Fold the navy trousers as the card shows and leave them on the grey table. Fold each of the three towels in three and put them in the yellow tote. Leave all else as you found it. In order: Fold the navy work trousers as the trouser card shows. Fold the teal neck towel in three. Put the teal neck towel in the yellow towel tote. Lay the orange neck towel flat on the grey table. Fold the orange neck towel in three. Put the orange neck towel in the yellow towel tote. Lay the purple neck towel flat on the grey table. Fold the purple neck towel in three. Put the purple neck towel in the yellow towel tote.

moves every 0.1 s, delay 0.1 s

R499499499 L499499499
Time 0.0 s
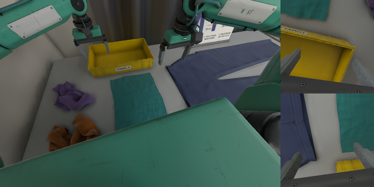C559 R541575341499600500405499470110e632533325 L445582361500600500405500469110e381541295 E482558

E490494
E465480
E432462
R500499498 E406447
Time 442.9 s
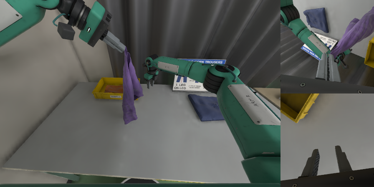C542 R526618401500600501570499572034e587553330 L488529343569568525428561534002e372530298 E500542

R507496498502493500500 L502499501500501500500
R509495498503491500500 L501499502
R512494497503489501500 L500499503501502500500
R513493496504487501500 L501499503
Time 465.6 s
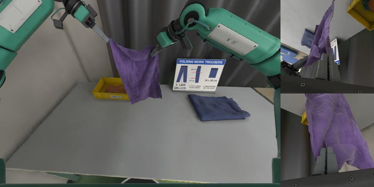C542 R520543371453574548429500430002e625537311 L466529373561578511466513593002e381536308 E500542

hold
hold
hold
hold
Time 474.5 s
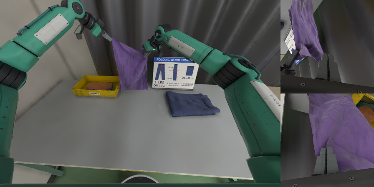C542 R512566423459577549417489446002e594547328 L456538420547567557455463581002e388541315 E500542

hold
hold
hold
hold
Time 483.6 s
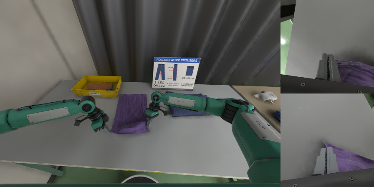C542 R518649330475584452441447439002e614589316 L457639314533592478478530593002e358575284 E500542

R501506502499500499500 L500510498501500501500
R501506503499501499500 L500510498e502500503
R500505503498501499500 L500509498500500501500e501499503
R500505503498501499500 L500508498501500501500e502503502
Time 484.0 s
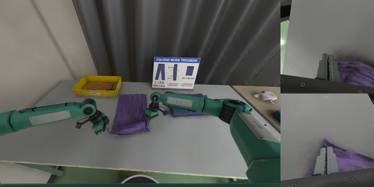C542 R518652332476583450439447441002e612590317 L457644314531593479478529593002e358576285 E500542

R501503503499501499500 L500506497
R501501502 L500503498
L500501499
hold
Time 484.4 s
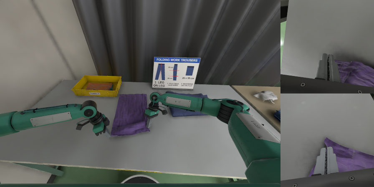C542 R518653333476583450438447442002e611590317 L457645313531593479478528593002e358577284 E500542

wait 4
L500499500
hold
hold
L501499499
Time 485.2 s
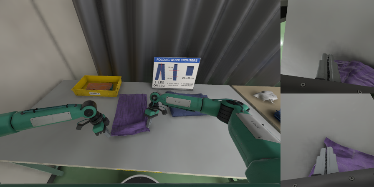C542 R518653333476583450438447442002e611590317 L457645314531593479478528593002e358577284 E500542

hold
R500499499500500500511
R501499499
R502498499499501500513
R505496499e503495500
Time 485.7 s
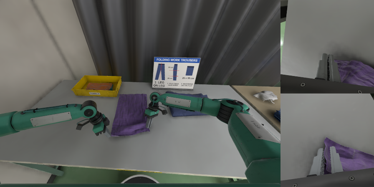C542 R518653333476583449438447442026e611590317 L457645313531593479478528593002e358577284 E500542

R508495499500500500500
R512494499
R514495499
R510495500500501500500
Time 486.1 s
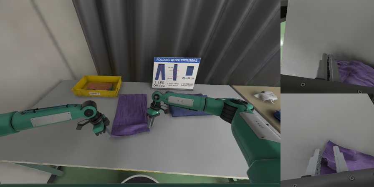C542 R522651333476583449438447442026e615588316 L457645313531593479478528593002e358577284 E500542

R505495500501502498500
R504494499501504496500
R505492499502506495503
R505491499502508494500
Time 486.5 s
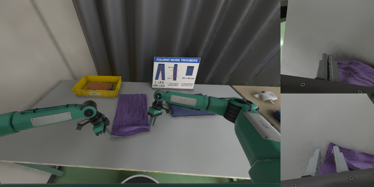C542 R525648333477585453431452446029e617586315 L457645313531593479478528593002e358577284 E500542

R505490499502509494500
R505490499503509493500
R504491499503509493500
R502493498502510493500
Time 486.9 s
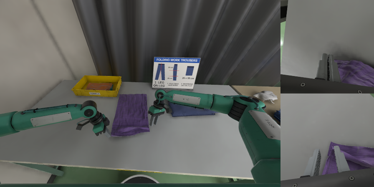C542 R526644333480589459419461455029e619581315 L457645314531593479478528593002e358577284 E500542

R501495498503512493500
R499495497503514493500
R498495497503515493503
R497495497503516493500
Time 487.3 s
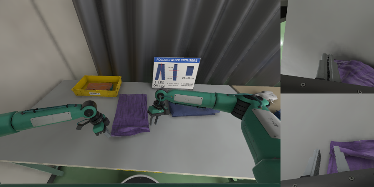C542 R526643332482592466409471470029e620578315 L457645314531593479478528593002e358577284 E500542

R496496496503516493500
R495497495503516493500
R494497494503516493500e495491505
R494496494503515493500
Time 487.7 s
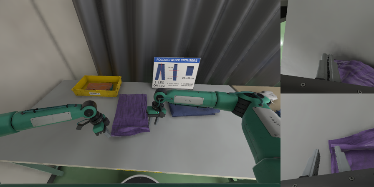C542 R524642331485595474402482492032e619575317 L457645314531593479478528593002e358577284 E500542

R494496494503515493500
R494498494503516493500
R494498495503516493503
R495499495503516494500
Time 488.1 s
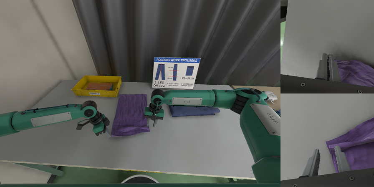C542 R521641329490598481401492515032e616573319 L457645314531593479478528593002e358577284 E500542

R496499495503516494500
R497500496503516495500
R496500496504516496500
R496500496505516496500
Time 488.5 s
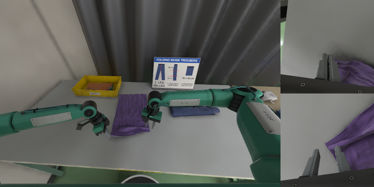C542 R518641327494599489409499541035e613572321 L457645314531593479478528593002e358577284 E500542

R497500496504516496500
R497501496504517497500
R497502496504516497500
R497502497504514497500
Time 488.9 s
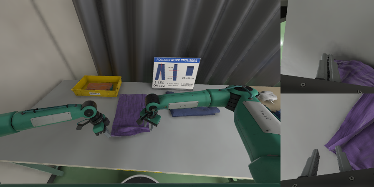C542 R517642326498600496421500561035e610572322 L457645314531593479478528593002e358577284 E500542

R498502497504512497500
R499502498503509498500
R500501498501506499500
hold
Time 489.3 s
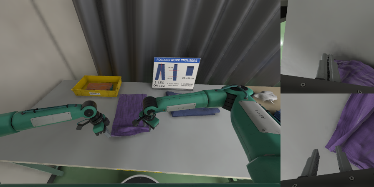C542 R516643325500600500429500570035e608573323 L457645314531593479478528593002e358577284 E500542

hold
hold
R500499499501501500500
R501499499501502500500
R501500498500503500500e500496501
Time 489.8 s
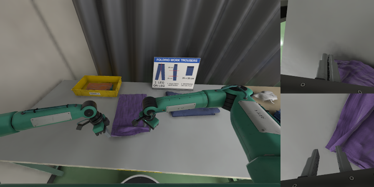C542 R516643325500600500430500571035e607573323 L457645314531593479478528593002e358577284 E500542

R501500498500505500500e501499500
R501500498501507500500e502503499
R502500497501509500500
R502501497501511501500
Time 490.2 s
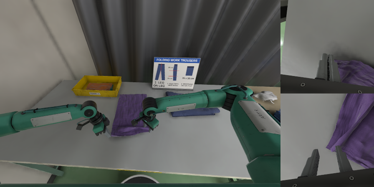C542 R517643325500600501436500577035e608573323 L457646314531593479478528593002e358577284 E500542

R501502497501512501497
R501503497501512500500
R502504497501512500500
R502504497501513500500
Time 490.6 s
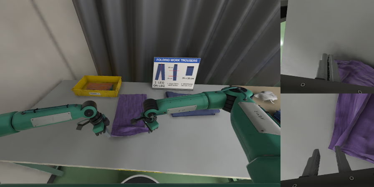C542 R517644324500600502451498587032e608576322 L457645314531593479478528593002e358577284 E500542

R502504497501513500500
R501504497501513501500
R501505498501513501500
R501505498501512500497
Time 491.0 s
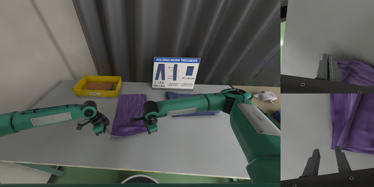C542 R517647323499600503471497596032e609578322 L457645314531593479478528593002e358577284 E500542

R501505499501512500497
R501507499501510500500e499503500
R501508498500509500500
R500508498500508501500
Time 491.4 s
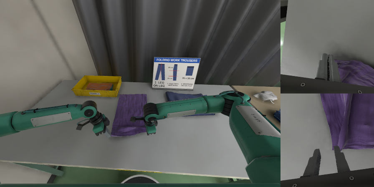C542 R517650323500600504485496599029e608580321 L457645314531593479478528593002e358577284 E500542

R500509499501507501500
R501508500501505500500
R501507500500504500500
R500505501
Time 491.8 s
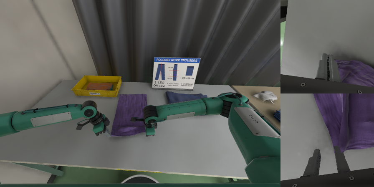C542 R517653323500600505494495600029e608583321 L457645314531593479478528593002e358577284 E500542

R500504503
R501502505
R501501505
R501500504
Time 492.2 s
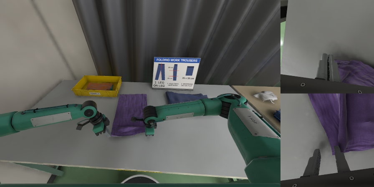C542 R517655325500600504496496600029e608584321 L457645314531593479478528593002e358577284 E500542

R500499504
R500499503
R500500503
R501500502
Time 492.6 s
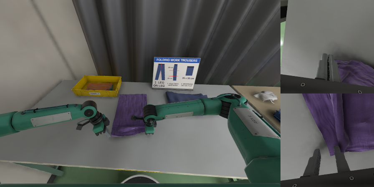C542 R517655326500600504496496600029e608584321 L457645314531593479478528593002e358577284 E500542

hold
hold
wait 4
R501501500
R501502500
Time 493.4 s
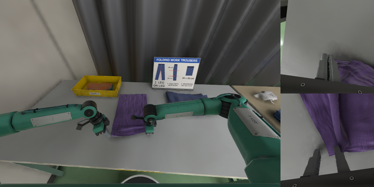C542 R517656327500600504496496600029e608584321 L457645314531593479478528593002e358577284 E500542

R500502499
R500501499
R501501499
R501501499
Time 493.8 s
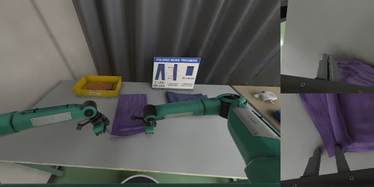C542 R517656327500600505496495600029e608584321 L457645314531593479478528593002e358577284 E500542

hold
R501502499
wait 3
R501501499500500500497
R501502499
R501502499500500500497
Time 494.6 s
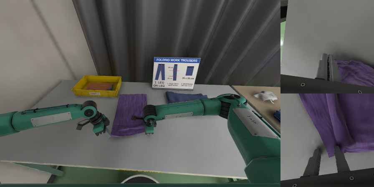C542 R517657327500600505495495600026e608584321 L457645314531593479478528593002e358577284 E500542

R501502498
R501502498499500500496
hold
R501503498499500500495
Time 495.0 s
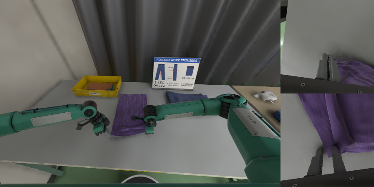C542 R517657328500600506495494600019e608584321 L457645314531593479478528593002e358577284 E500542

hold
R502503497499500500496
hold
R502502497499500500497
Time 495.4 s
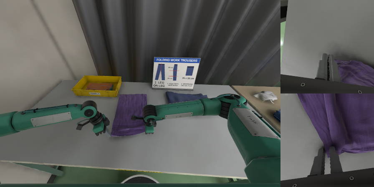C542 R517657328500600506495494600011e608584321 L457645314531593479478528593002e358577284 E500542

hold
R502503497499500500497
hold
hold
